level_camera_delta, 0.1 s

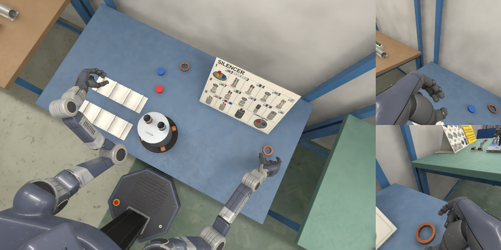R 432 1209 54, 14 75 64, 98 0 -22, 49, tips 15 3 125, 15 91 126, 6 44 74, -10 40 66, -22 39 60. L -346 926 367, 57 77 30, 46 0 -89, 17, tips 15 -31 125, 23 -63 125, 6 -63 125, -10 -40 66, -22 -39 59. Base. Camera 1260, 1 98 18, 100 -1 0

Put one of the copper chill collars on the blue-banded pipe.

R500500500500500500501t500500500i500500500m500500500r500500500l500500499 L500500500500500500499t500500500i500500500m500500500r500500500l500500500 B500500500
